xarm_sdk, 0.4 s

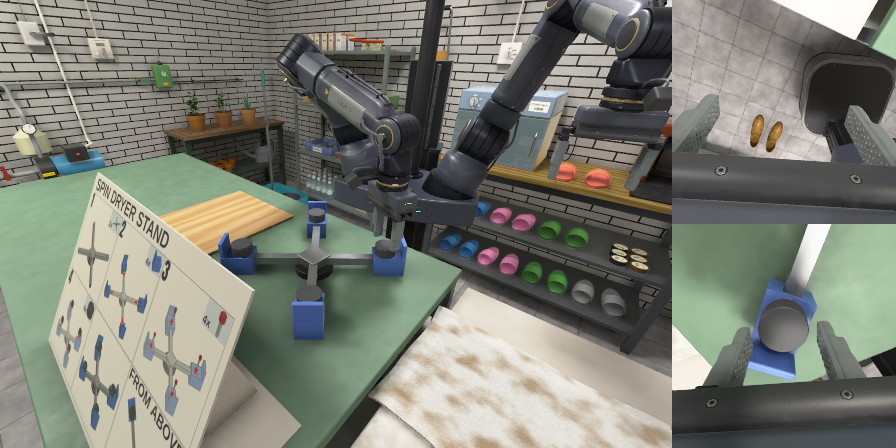R 467 42 907, 0 1 -100, -66 -75 -1, 56. L 361 384 1067, 0 0 -100, 0 -100 0, 110. Base. Camera 1032 157 1250, -81 -34 -48, -39 92 2
right.set_servo_cartesian([466.5, 41.5, 906.6, -179.7, 0.4, -41.4])
right.set_gripper_position(432)
left.set_servo_cartesian([360.6, 384.2, 1067.1, 180.0, 0.1, 0.0])
left.set_gripper_position(850)
base.move(0.0, 0.0, 0.0)

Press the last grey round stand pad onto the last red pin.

right.set_servo_cartesian([467.1, 42.0, 910.4, -179.9, 0.0, -41.4])
right.set_gripper_position(123)
left.set_servo_cartesian([361.0, 384.2, 1067.2, 180.0, 0.0, 0.0])
